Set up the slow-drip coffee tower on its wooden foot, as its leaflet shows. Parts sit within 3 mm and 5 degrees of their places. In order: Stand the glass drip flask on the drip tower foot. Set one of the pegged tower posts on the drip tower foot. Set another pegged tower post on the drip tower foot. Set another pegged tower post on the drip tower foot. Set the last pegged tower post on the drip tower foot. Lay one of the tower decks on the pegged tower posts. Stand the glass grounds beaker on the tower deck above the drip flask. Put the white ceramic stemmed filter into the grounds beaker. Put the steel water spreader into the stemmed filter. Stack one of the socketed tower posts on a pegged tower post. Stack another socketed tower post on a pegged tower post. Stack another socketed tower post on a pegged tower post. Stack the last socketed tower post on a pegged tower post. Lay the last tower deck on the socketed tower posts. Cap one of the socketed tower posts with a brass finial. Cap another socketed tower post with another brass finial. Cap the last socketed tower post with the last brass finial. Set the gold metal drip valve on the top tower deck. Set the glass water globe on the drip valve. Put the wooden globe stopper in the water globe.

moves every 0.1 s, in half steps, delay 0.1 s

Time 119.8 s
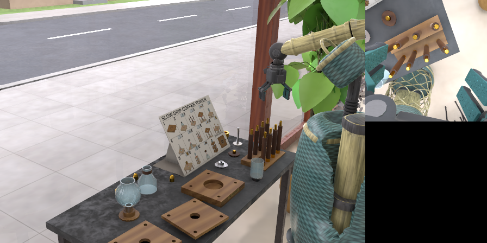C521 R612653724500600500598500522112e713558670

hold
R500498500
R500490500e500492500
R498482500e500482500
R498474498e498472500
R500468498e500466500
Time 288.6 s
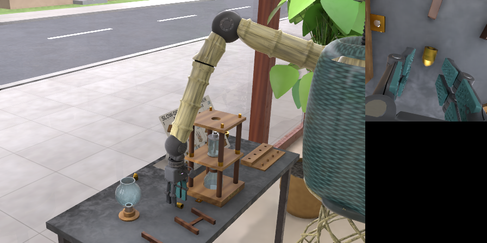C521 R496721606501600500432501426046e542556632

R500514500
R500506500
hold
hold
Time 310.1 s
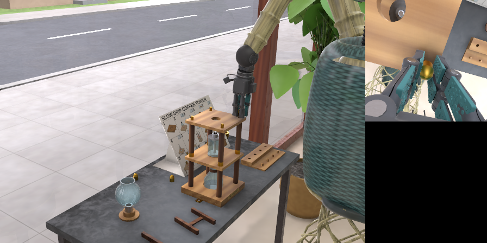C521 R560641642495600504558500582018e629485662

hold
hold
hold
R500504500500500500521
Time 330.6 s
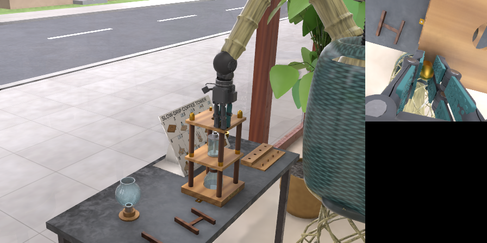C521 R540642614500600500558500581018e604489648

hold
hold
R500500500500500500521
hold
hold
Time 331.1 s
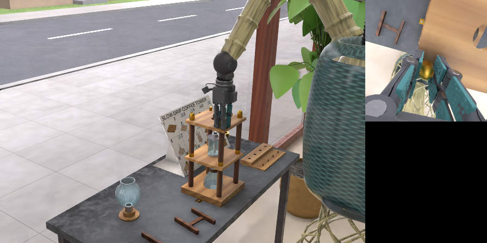C521 R540642614500600500558500581028e604489648

hold
R500484500500496500500
R500458500500490500500
R500434504500484500500
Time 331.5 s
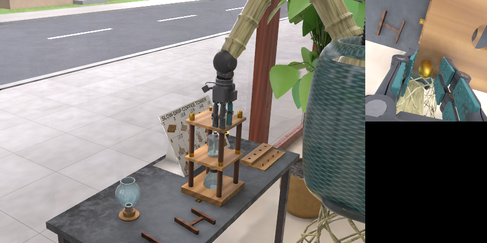C521 R540640614500600500556500583039e605488649

R501422512500480500500e567494548
R500436538500476500503
R498466574500474500500
R498490602500472498500
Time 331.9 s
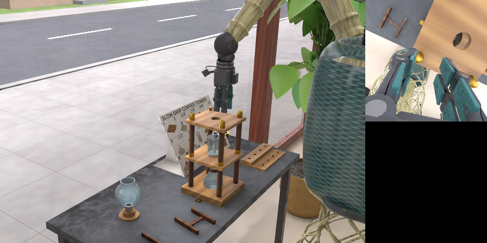C521 R540625620499600500542500591042e618487659

R497502620500470498500e549546597
R497506628500470500500e551554597
R499508632500470500500e551554589
R499506630500470500500e550552577
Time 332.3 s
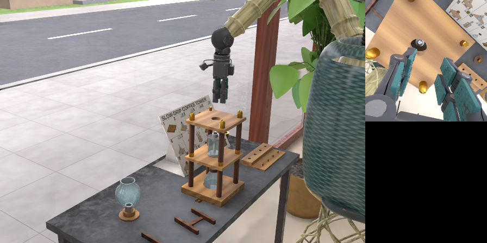C521 R539625647500600499520501598042e630497679

R497506630502470500500e548554571
R499506632502470500500e545554563
R499508632502468500500e541554556
R499508630502468500500e535554550
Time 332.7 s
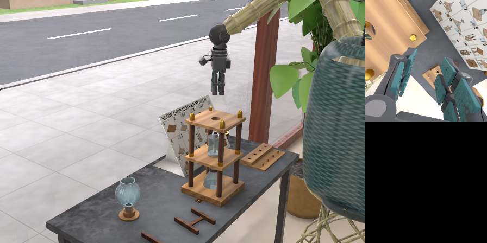C521 R539626676500600499497501600042e641509696

R497506630502470500500e531552546
R497508630502468500500e526552542
R499510630502464500500e520552539
R499512630502460500500e516554537
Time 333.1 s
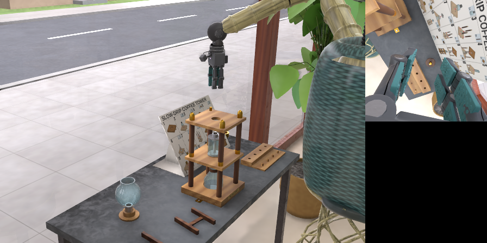C521 R539628705500600499472501596042e648522707

R499512632502456500500e510552533
R501514630502456500500e504550528
R499512630502458502500e499548526
R499512628502458502500e491548524
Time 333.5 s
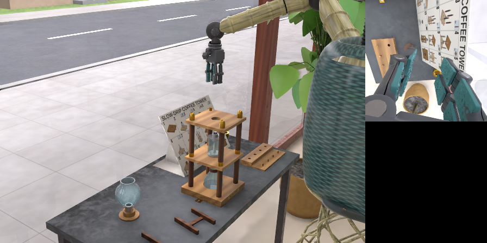C521 R539631734500600499443501582042e651534714

R499512630504456500500e483548521
R499514632504456500500e475548519
R499514628502458500500e467546514
R499516626502456500500e459550514
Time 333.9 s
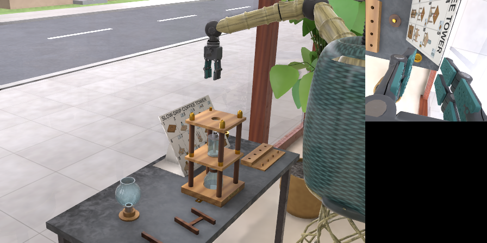C521 R539634763500600499419501559042e648545719

R499526626502452502500
R498550608502458502500
R497582584504472500500
R495606550504486500500
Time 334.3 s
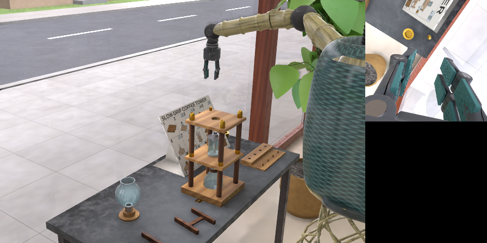C521 R539642789500600498405501530042e637557722

R495620518e473566511
R498628500e483564509
R498632494e482562507
R496632492e478564505
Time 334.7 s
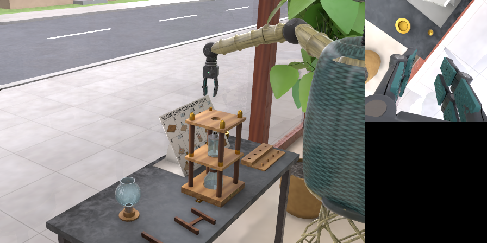C521 R539669793501600499404501527042e630572724

R496632492e476566501
R497624490e474566499
R495606488e478560497
R493592484
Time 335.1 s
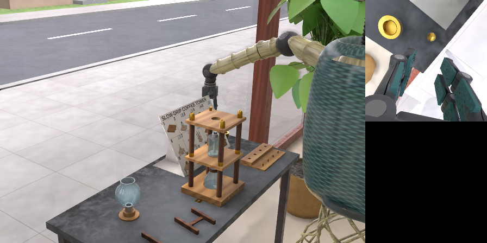C521 R538697792501600499404501527042e624586724

R493578480
R495562482
R495540486
R498520492
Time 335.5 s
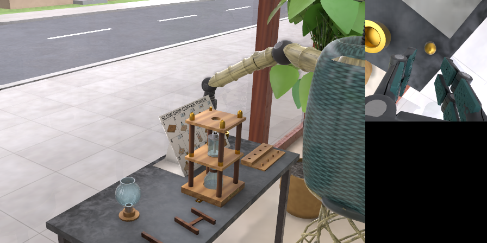C521 R537714788500600500404500527042e620596723

hold
R500500498
hold
hold
R498514496
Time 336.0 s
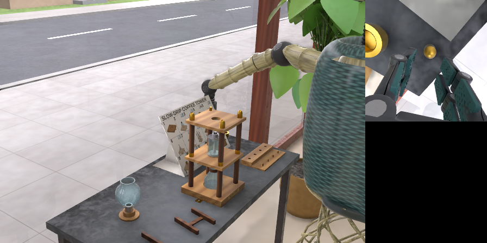C521 R537715788500600500404500527042e619598723

R496530496
R496538496
R498534498
R500526498
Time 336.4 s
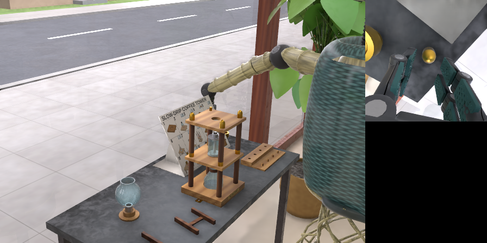C521 R536721787500600500404500527042e617602722

R500512500500500500460
R500504498500500500460
R500500498502500500460
R500498500502500500472
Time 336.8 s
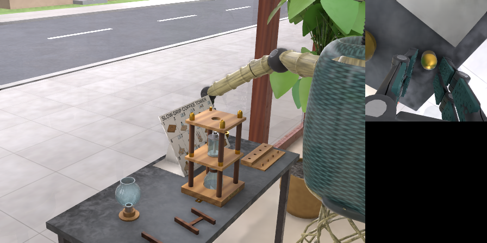C521 R537725787500600500404500527028e615605721

hold
hold
R500494498
R500470500
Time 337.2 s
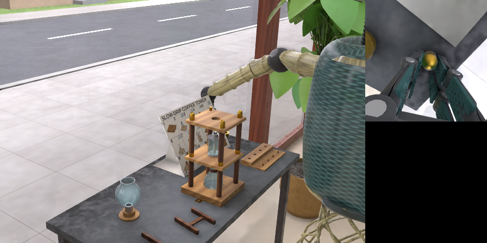C521 R537725787500600500404500527021e615605721

R502438502
R505404512e531446514
R507380518
R507370518498500500500
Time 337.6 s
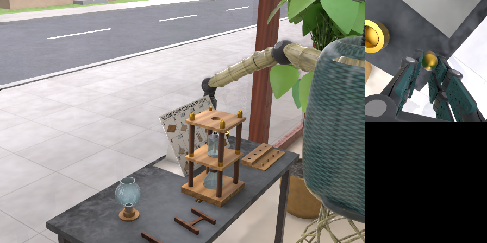C521 R537709789500600501404500527021e620596723

R503366512
R502364506
R500364502e528434500
R500364500e526440499
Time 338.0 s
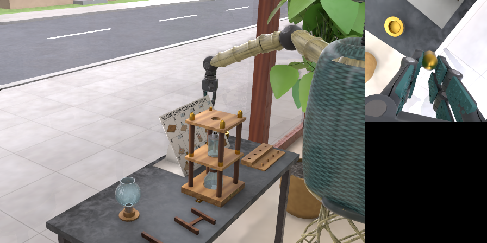C521 R538680792499600500404499527021e627579724

R500364500e522440495
R498364498
R499366488
R496380460500508498500
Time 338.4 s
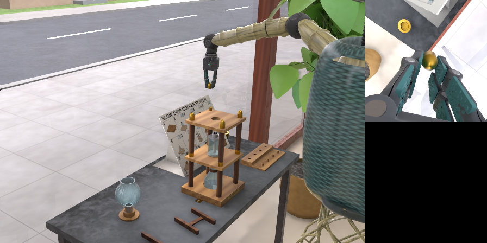C521 R538651792499600500404499527021e633565723

R496396430500520500500e539434490
R496428400500532500500e547440491
R493460377498542500500e543444486
R491482367498544498500e535452486
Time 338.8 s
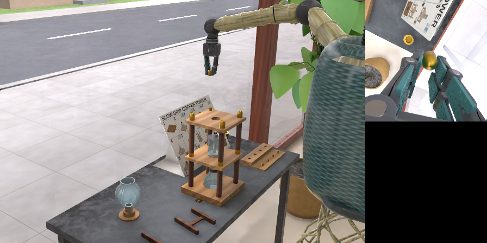C521 R538632775499600501410499544021e642551721

R492492363498542498500
R492494361498542500500
R494494363498542500500
R494494363498542500500e503458478
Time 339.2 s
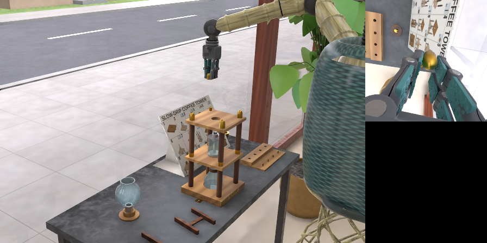C521 R536630745500600501429499570021e648539717

R492496363498540500500e497460478
R492496365498540500500e489454473
R492494363498542500500e482450469
R494494363498542500500e474450464
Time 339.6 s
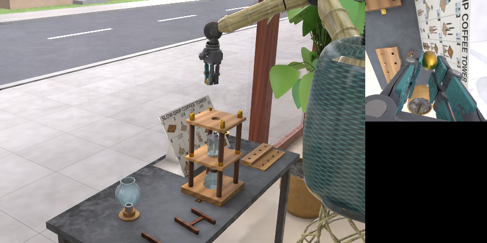C521 R535629716500600501454499589021e648529711

R492494363498542500500e468446458
R492496363498542500500e461446454
R494496365498542500500e457446449
R493496373498538500500e457448445
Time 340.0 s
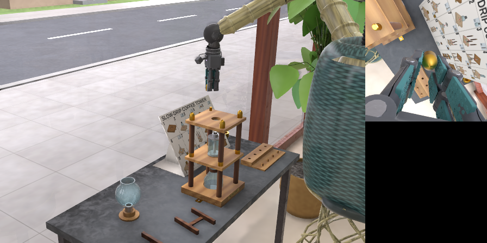C521 R534628686500600501484499599021e641517702

R494500386498534500500e457454447
R495514414498526500500e458472462
R495530444498518500500e461488476
R498536472e470502490
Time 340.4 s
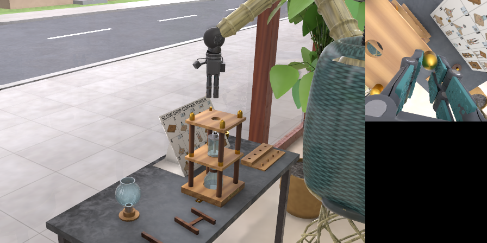C521 R533629665500600501507499600021e631507691

R499530490
R500514498
hold
hold
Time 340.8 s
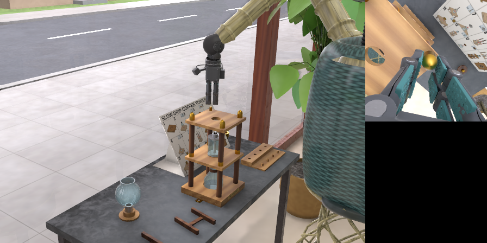C521 R532634663500600500509500600021e627507689

hold
R514504499
R524508497
R518510497
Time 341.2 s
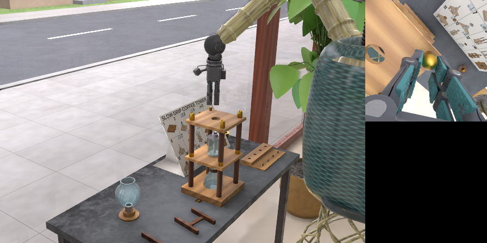C521 R534635662500600500509500600021e627507690

R508514498
R500520500
R498522500
R500520500
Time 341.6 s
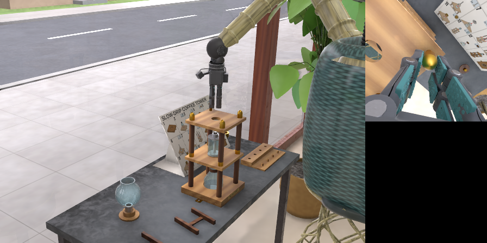C521 R536639662500600500509500600021e627507690

R500518498e492510508
R500510498e496508506
hold
hold
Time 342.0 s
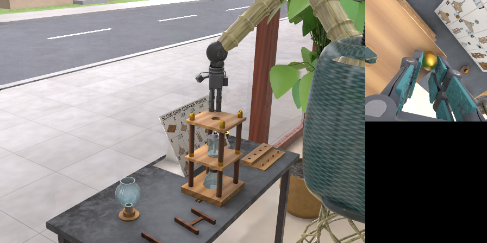C521 R536642662500600500509500600021e625509691

hold
hold
R500500500500500500518
hold
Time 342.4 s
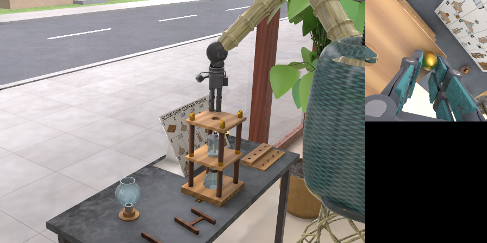C521 R536642662500600500509500600021e625509691

hold
hold
R498494500
R498472500
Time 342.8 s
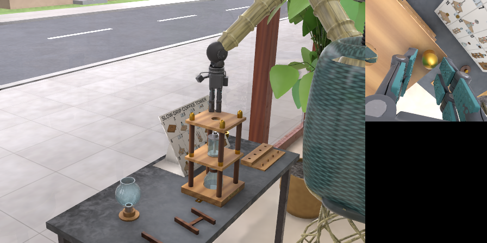C521 R536642662500600500509500600039e625509691

R502446504
R507436518500502500500e546486505
R510444539500504500533e551496513
R512474565500508500500e547508523
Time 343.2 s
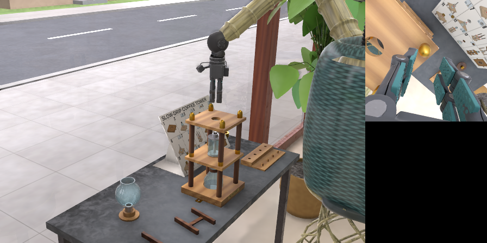C521 R537630665500600500510500599039e632506690

R515500587500512500500e540518528
R519522595500512500500e532526530
R521536593500514498500e524530531
R521540595502514498500e518532531
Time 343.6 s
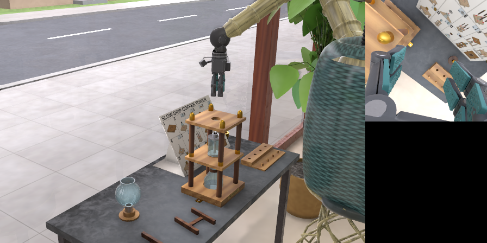C521 R540632684500600499519501598072e641510696

R518542599502514500500e518532529
R521542595500514500500e516534529
R521542595502514500500e514534529
R521542595502514500500e513534527
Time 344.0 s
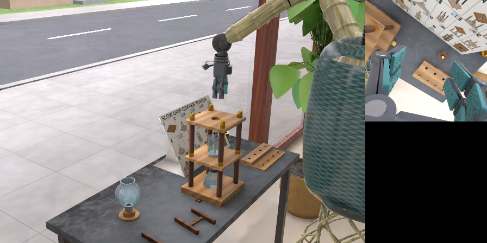C521 R545641706500600499529501596072e646518704

R521542595502514500500e511536525
R519542597502514500500e509538525
R519542597502514500500e507540524
R521542595502514500500e505540524
